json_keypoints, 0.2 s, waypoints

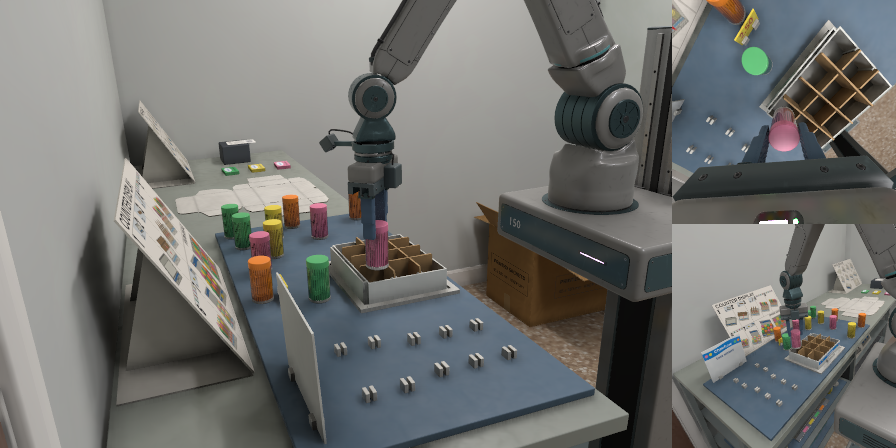R 472 -55 150, 0 0 -100, -72 -69 0, 40. Camera 827 777 467, -30 -90 -32, -94 34 -5
{"arm": {"points": [471.8, -55.3, 270.0, 493.8, -34.0, 150.1, 450.0, -75.6, 149.8]}}

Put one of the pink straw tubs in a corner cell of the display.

{"arm": {"points": [471.9, -55.2, 248.9, 492.9, -34.8, 129.0, 451.0, -74.7, 128.8]}}
